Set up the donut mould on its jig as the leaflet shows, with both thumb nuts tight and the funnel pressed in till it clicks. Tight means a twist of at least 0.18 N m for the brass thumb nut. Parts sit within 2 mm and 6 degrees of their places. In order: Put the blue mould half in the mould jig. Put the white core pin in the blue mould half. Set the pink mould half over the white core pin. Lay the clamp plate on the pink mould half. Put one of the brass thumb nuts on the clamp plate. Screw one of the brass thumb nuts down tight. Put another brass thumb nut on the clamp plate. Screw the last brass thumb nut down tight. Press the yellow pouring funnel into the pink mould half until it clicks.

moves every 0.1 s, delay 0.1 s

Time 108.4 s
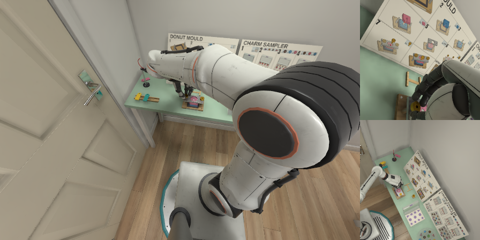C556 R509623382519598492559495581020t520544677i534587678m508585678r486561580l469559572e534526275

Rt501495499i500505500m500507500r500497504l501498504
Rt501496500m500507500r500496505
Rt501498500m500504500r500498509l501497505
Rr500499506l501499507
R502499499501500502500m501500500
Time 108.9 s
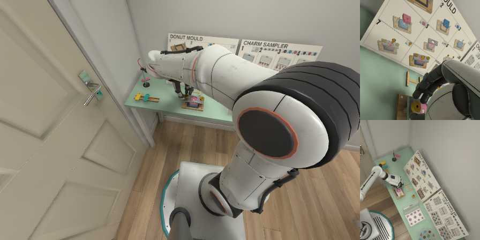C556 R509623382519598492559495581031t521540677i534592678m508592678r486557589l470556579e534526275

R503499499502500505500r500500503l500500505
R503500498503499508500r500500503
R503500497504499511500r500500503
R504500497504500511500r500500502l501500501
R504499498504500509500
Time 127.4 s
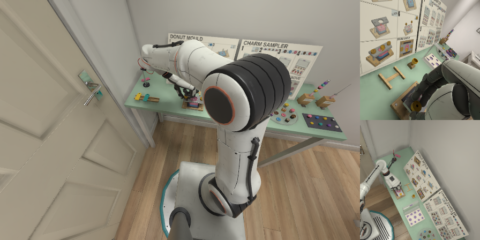C556 R510624382507600500599493511020t521543677i534585678m509583678r486557594l470556585e525531289

Ri499496501
Rt501507498i499498499m500496498
Rt502521494i498492496m499488496r500501497l500500497
Rt503532489i497486494m499483493r500500496l501500496
Rt502527491i498487495m499486494r500500496l501501496
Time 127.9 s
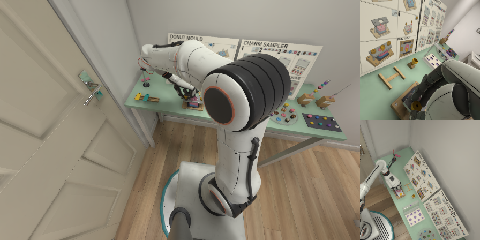C556 R510625382507600500599493511015t521546676i534584678m509582678r486557591l470556582e525531289

R501499499500503500500t502524492i498489496m499488495r500500496l501501496
R501499499500510500500r500500496
R501499500500516500500r500501496l501501497
R501499500500521500500r500501496l500501497
R502499500500524500500t505525492i497488496m499486494r500501496l500501497
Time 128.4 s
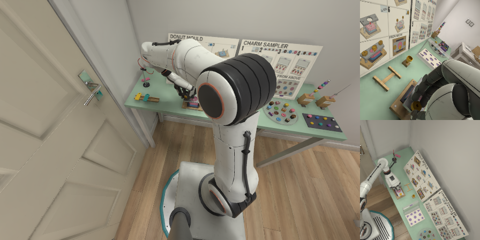C556 R510624382507600499599493488015t518547676i534583678m509582678r486558585l470558576e522534295

R502499500500525500500r500501496l500501497
R502499499500526501500t508527491m500486493l500501497
R502499499500526501500t511530489i497487495m500484492r499502498l500501498
R502499500500525500500t513534487i497485494m499483491r499502498
R502499501500525500500
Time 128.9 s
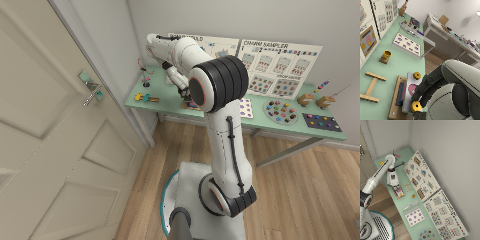C556 R510624381506600496582493444012t514548675i534583678m509580677r486560580l469559573e520541307

R503499501500522500500t515533488i497484494m499485493r500502499
R503499501500517501500r500501499
R503499500500511501500t517533488
R503499500
Rt519533487i495484494m499484492
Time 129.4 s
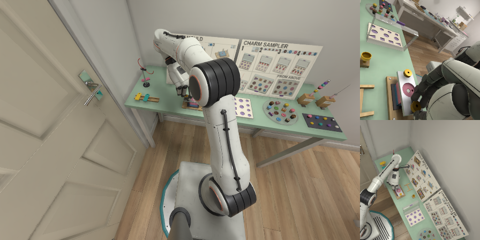C556 R509624382504600494565493424011t513549675i535582677m509580677r486561579l469559572e521545313

hold
hold
Rt510517495i498491497m499492496
Rt499500500i501499500m500501500
Rt500499500i501500500
R503499501500500500500t501499500i501501500m500502500
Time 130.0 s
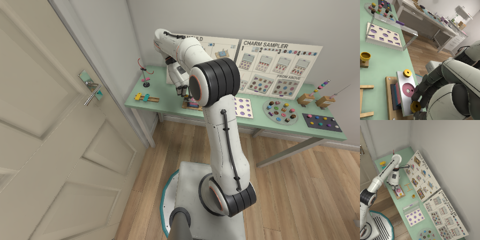C556 R510624382504600494564493424015t511547675i535584678m509581677r486561579l469559572e521545313

Rt502499500i500502500m500502500
Rt502498500i500503500m500502500
Rt505492501i499509500m500511500r500498505l501498504
Rt508491501m500513500l500498504
Rt507495501m500509500r500496506l501498508
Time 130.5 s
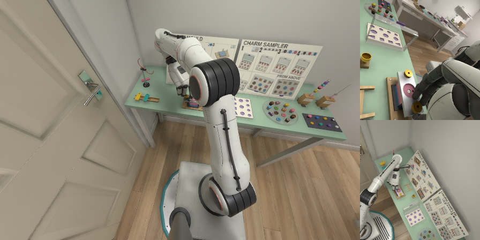C556 R510624382504600494564493424033t517539676i534592678m509593677r486559583l469557576e521546313

Rt504500500m500502500r500498507l501498506
Rt501502500m500498500r500499506l500500504
Rr500501505l500500502
Rr500500503l500500503
Rr500500503l501500502
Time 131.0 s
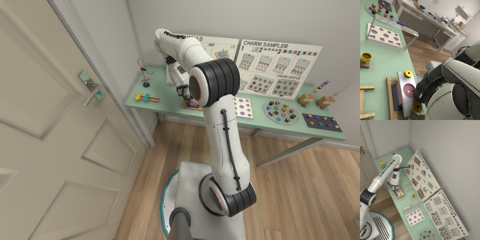C556 R510624382504600494564493424033t521539676i534593678m509594678r486557593l469556584e521546313

Rl501500502
Rt501500500
R501498499
R500498499500493500500
R500499499500481500500
R499499498501474500500
R499499498501471499500
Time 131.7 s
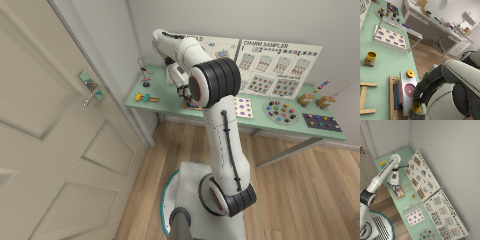C556 R510624382505600495577493437033t522539676i534593678m509594678r486557594l470556585e520542308

R500498498501470499500
R500499498500470500500
R500498498501471500500
R500498498501471500500
R500498498501470499500
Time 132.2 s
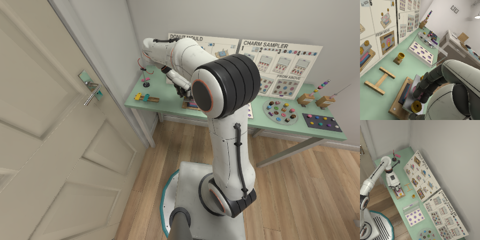C556 R510625382507600499599493489033t522539676i534593678m509594678r486557594l470556585e523533294

R501499498501471499500
R501499497501471500500
R501499497501471501500
R501498498501477500500
R501498499501490500500
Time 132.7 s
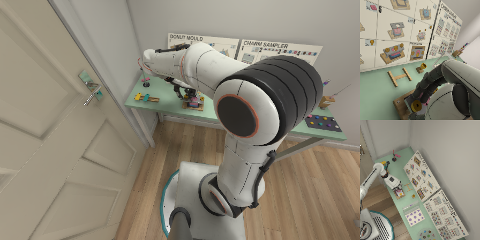C556 R510625381506600503590493543033t522539676i534594678m509594678r486557594l470556585e531527279

hold
R501500499500500500500
hold
hold
Rt500504500i500495500m500496500
hold
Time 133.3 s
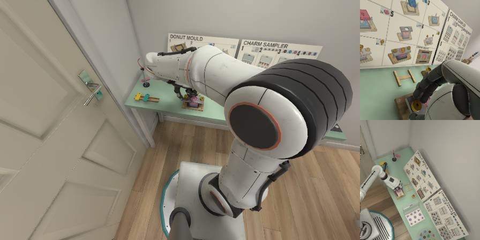C556 R510625381507600503588493547031t522540676i534592678m509592678r486557594l470556585e532527278

Rt500504500i500495500m500496500
Rt500504500i500495500m500496500
Ri500495500m500496500
Rt499504500i499500500m500496500
Rt499504500m500496500
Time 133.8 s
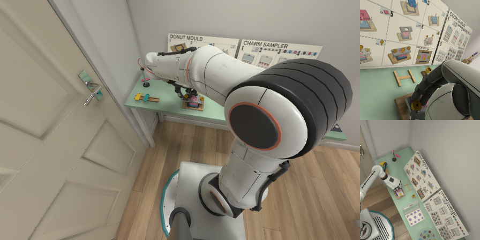C556 R510625381507600503588493547020t521546677i534587678m509586678r486557594l470556585e531527278

Rt499500500i500498500m500501500
Rt501512497i499491498m500495498r500500498l500500498
Rt502522492i498486495m499490495r500500496l500500496
R501499499500504501500t502524491i498486495m499488495r500500496l501500496
R501499500500511501500t502527490i497485495m499488495r500500496l501501496
R501499500500518500500t503529489i497484494m500488494r500500496l501501496
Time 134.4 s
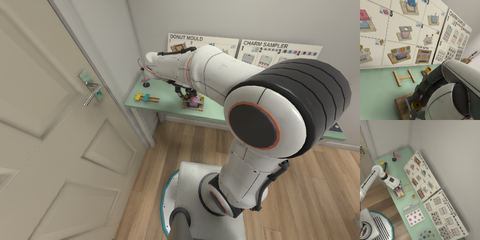C556 R510625381506600503590493543015t522548676i534585678m508583677r486557590l470556581e530527280

R501499501500524500500t504532488i496482494m500487494r500500496
R501499501500528500500t507532488r500501496l500501497
R501499500499529500500t509532487m499486493r500501496l500501497
R501499500499529500500t511533487i496484494m499485493r499501496l500501497
R501499500500529501500
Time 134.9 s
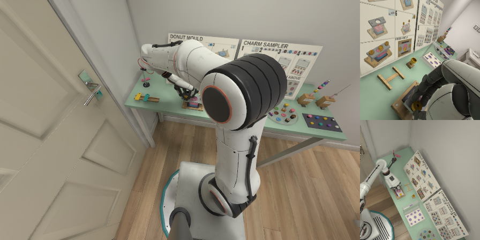C556 R509624382507600500600493495014t515549675i534583678m508584677r486558583l470558575e522534295

R501499500500526501500t513532488r499502498l500501498
R501500500499520500500
R501500499499512500500t517531488r500502498
hold
R501499499500502501500t520531488i496483493r500502499l500500499
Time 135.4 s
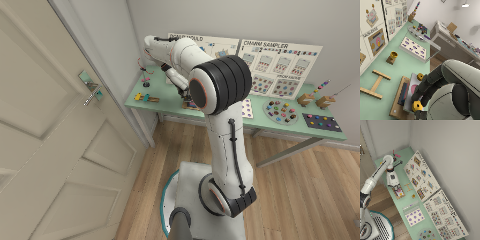C556 R509625382507600498592493460012t512550675i534583678m508583677r486560580l469559573e520539303

hold
Rt521532488
Rt511516495i498491497m500493497
Rt499500500i500499500m500500501r500499500
Rt500499500i500501500m500501500
Rt500499500i500502500m500502500
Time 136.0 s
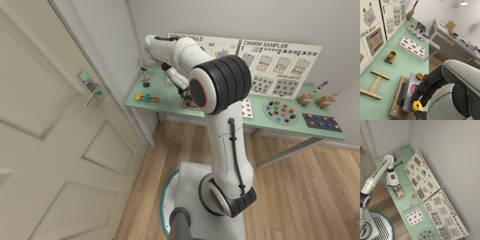C556 R509624382506600498591493460015t511548675i535584678m508585678r486560580l469559572e520539303

R500500499t501499500i500502500m500502499
Rt501498500i500502500m500502500
Rt505491501i499508500m500508500r500500504l501497503
Rt507492501i499510500r500498505l501497508
Rt507495501i499509500m500504500r500496506l501499506
Ri499505500r500498507l501500503
